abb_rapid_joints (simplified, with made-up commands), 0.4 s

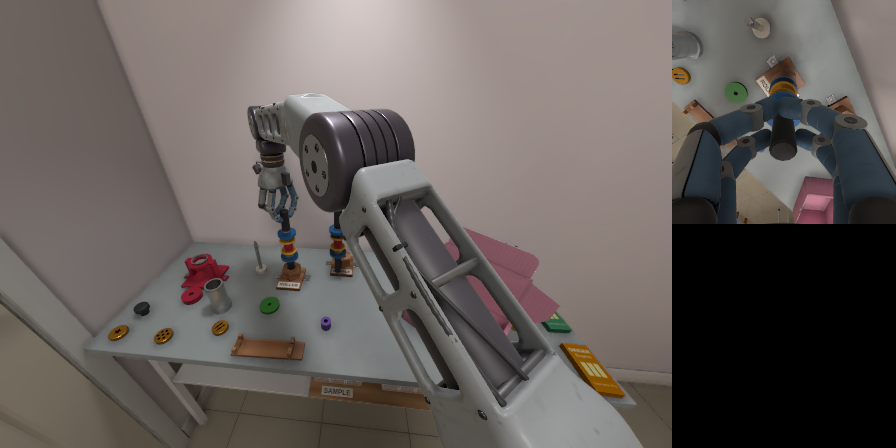R joints -35 51 46 0 84 66, 897 417 1029, -1 -1 -100, 85 -52 0, 0, tips 18 -11 142, 18 2 140, -18 17 146, -18 -19 147. Torso joints 366. Base. Camera 317 198 1360, 85 8 -52, 9 -100 0
MoveAbsJ [-34.9,50.8,45.7,0.0,84.0,66.1], v10, fine, tool0;
g_MoveTo 0.0;
Set_thumb [18.3,-10.5,141.8];
Set_index [18.4,2.1,140.3];
Set_middle [-18.4,16.8,145.7];
Set_ring [-18.4,-18.5,146.5];
Set_torso [365.6];
Set_base [0.0,0.0,0.0];

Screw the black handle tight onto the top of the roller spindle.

MoveAbsJ [-33.6,51.4,44.7,0.0,84.6,118.9], v40, fine, tool0;
Set_thumb [18.3,0.0,136.8];
Set_index [18.4,-11.5,131.3];
Set_middle [-18.4,-11.4,131.6];
Set_ring [-18.4,13.2,131.0];
